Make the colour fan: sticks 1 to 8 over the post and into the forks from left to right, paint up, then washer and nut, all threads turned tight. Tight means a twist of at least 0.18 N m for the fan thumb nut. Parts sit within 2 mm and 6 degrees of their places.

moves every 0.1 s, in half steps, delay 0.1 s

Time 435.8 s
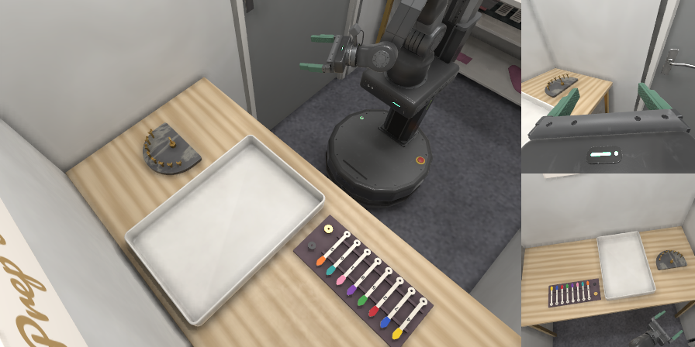C560 R522689467409518537536493593110e607602482

hold
B503499500
B511496501
B522492502
R496502499 B534487502
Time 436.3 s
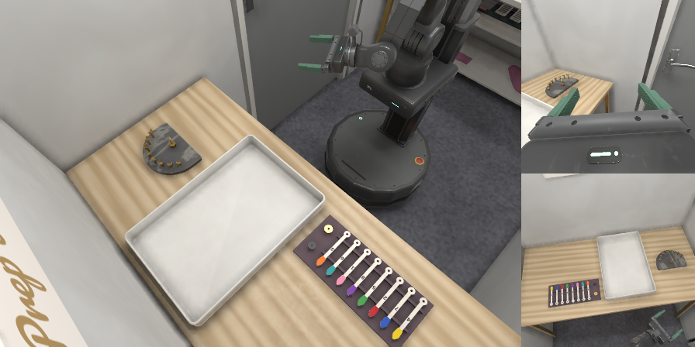C560 R518689465409518536536493593110e602602481

B543484502
B551481503
B557479504
B560478504
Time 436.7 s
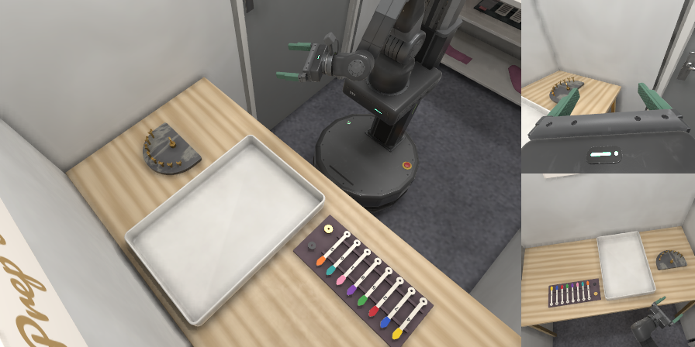C560 R497689456408518535535493593110e581602472

B562478504
B561478504
B559478504
B554480503
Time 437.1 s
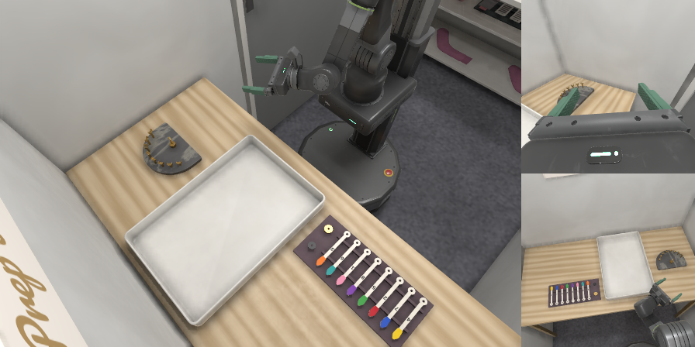C560 R471689444408518534534493594110e556602462

B547483503
B538486503
B528489502
B517493501
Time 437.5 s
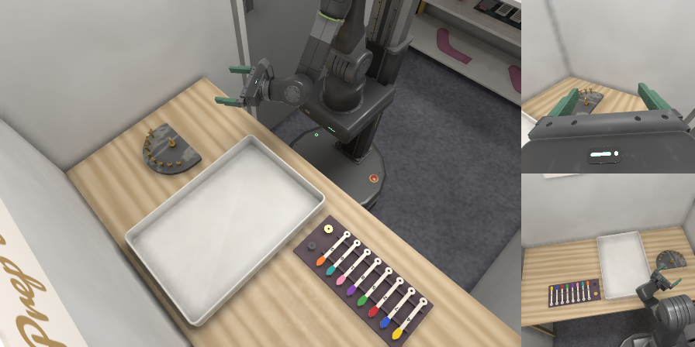C560 R454689437408518534533493594110e539602455

hold
hold
B500500500
hold
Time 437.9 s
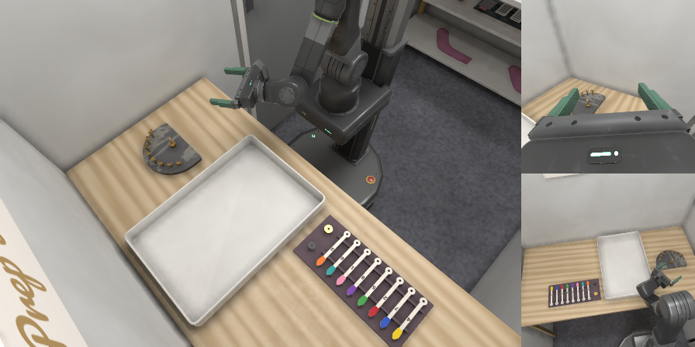C560 R453689436408518534533493594110e538602454

R499504499497502500500
R501508499492502497500
R502514496487504495500
R503520494483506494500
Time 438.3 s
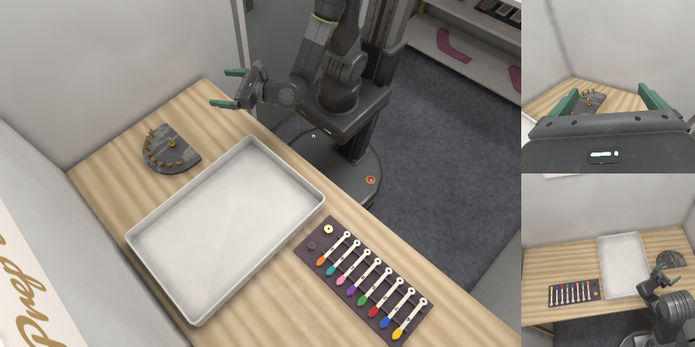C560 R453691436409522534535497594110e537602453

R505528490479506489500
R510534488473508489500
R513538485469512488500
R515544478464514485500
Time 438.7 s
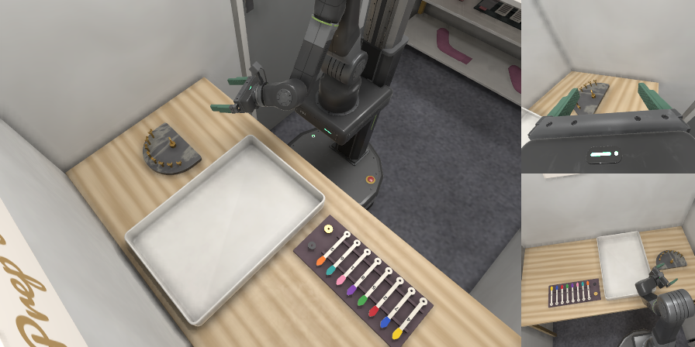C560 R455698433413535535541512590110e537602451

R519548471458516484500
R527552464454518483500
R533556456451520480500
R538558447447524478500
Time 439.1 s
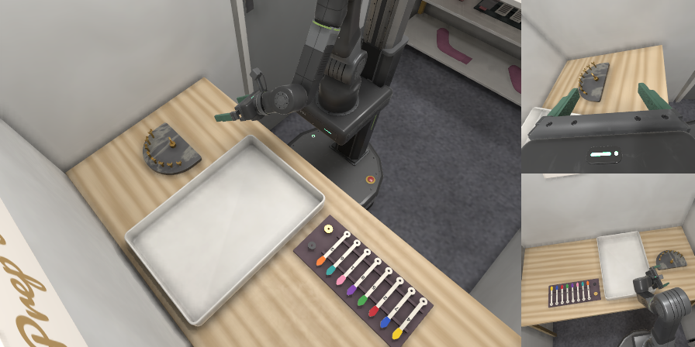C560 R460709425423556530555535576110e538603448

R546560438443528474500
R555558427439530473500
R562554417437532471500
R569550407436536470500
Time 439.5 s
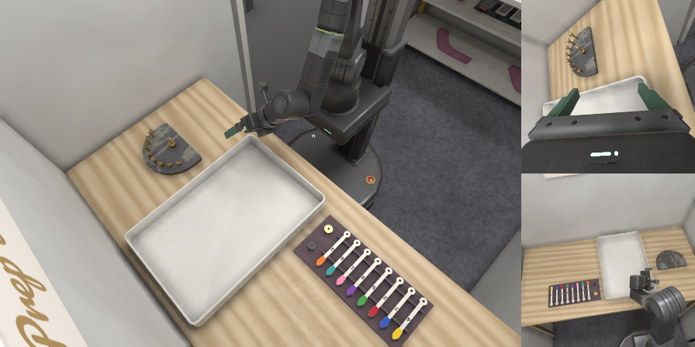C560 R471722409441580515577549542110e540604445

R578544396433540467500
R586536387433544464500
R590526380432546460500
R593514374434548455500
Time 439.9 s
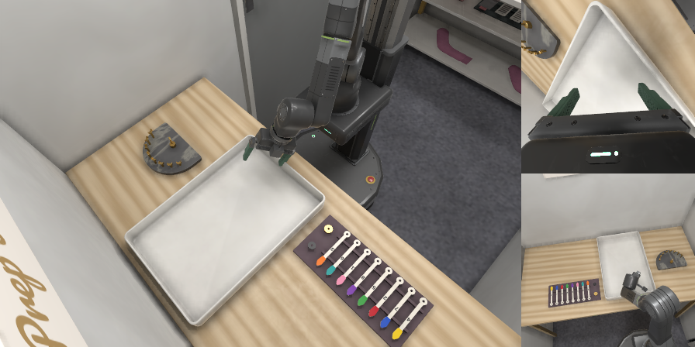C560 R489730385464592486593535491110e542605440

R598500373434550453500
R599490372434554450500
R597478373437556447500
R596468377441556443500
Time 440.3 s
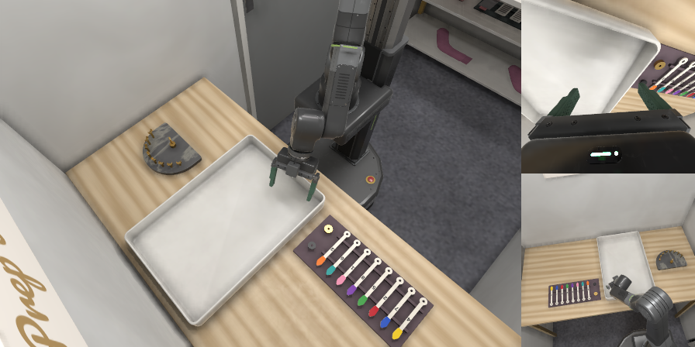C560 R509728357484586452584486448110e547606435

R593460386441556440500
R587452394444558437500
R582448404448558436500
R579444415450556435500
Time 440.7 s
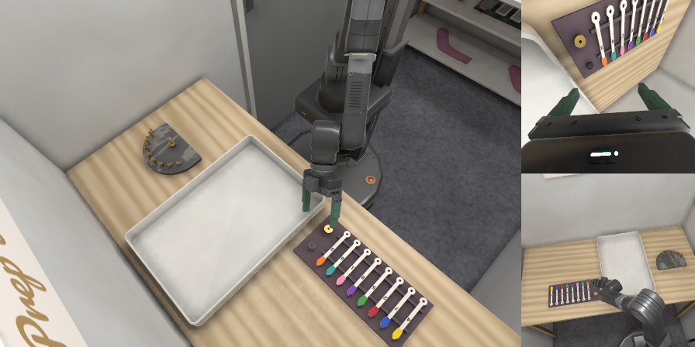C560 R527719334492565425538432437110e552607431

R573444429454556433500
R566448441458554432500
R558456454463554434500
R553464466467552435500
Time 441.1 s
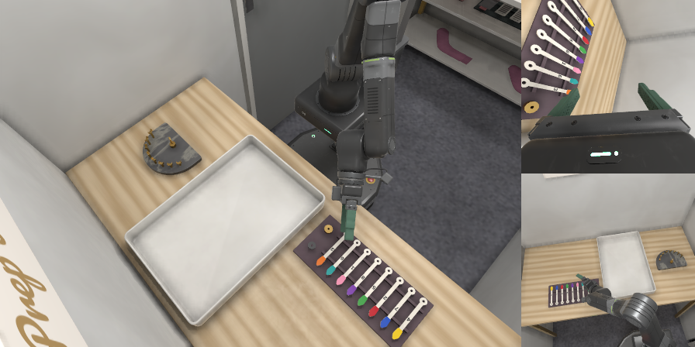C560 R541709320484544412475412460110e558608428

R549472479468550437500
R546484490472550438500
R544498497476550440500
R541510503479550443500
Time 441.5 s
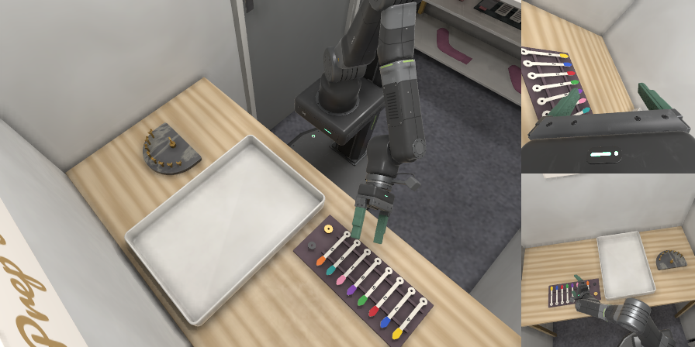C560 R552706317468536412428430497110e564610426

R541518511482548446500
R540524520485546449500
R542524524487544454500
R542526527490540460500
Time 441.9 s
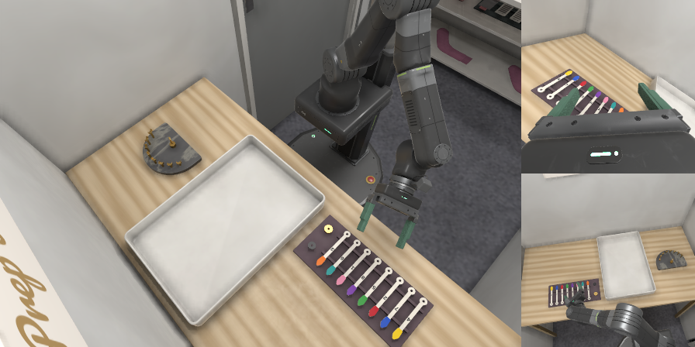C560 R561711320453541422413464533110e571612422

R540526528493538463500
R537524528494534467500
R536526529495532472500
R530530529497530476500
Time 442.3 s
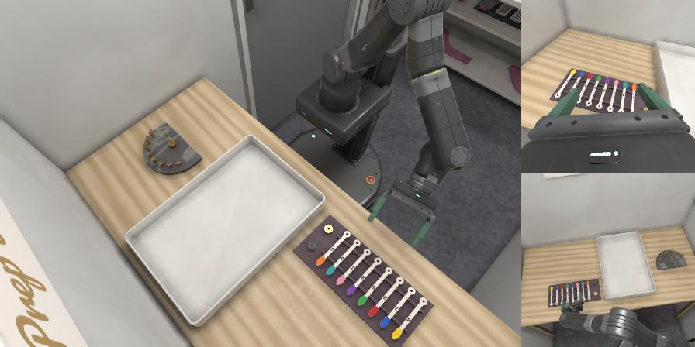C560 R569716326445550433419487557110e576614420

R525532526498528480500
R519530523498524483500
R515524519499518487500
R511516515500512492500
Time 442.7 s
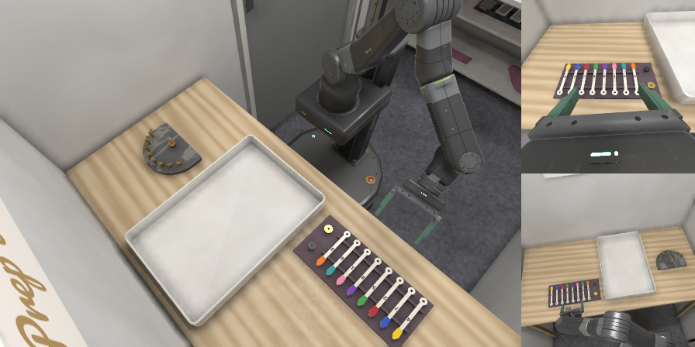C560 R574723331440556442430498571110e579617417

R505508509500508494500
R501502504
hold
hold
hold
